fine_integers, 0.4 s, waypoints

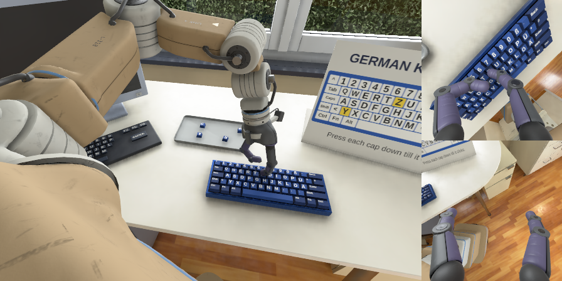R 316 -384 280, 60 13 -79, 8 -99 -11, 126, tips 0 -74 146, 0 74 147. L 393 189 45, -2 -34 -94, -5 -94 34, 0, tips 0 0 146, 0 -11 108. Base. Head 46 46. Camera 81 57 478, 48 50 -72, 72 -69 0
31646,-38405,27974,-28550,-544,-9601,12610,0,-7438,14612,0,7364,14674,39290,18878,4460,27893,-732,-154,0,0,-13,14621,0,-1139,10814,0,0,0,8077,8017

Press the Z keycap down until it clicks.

31629,-38439,27966,-28551,-549,-9615,12610,0,-7437,14613,0,7361,14675,39007,18872,3060,27935,-801,-47,0,0,0,14643,0,-1197,10875,44,-4,-11,8075,8016
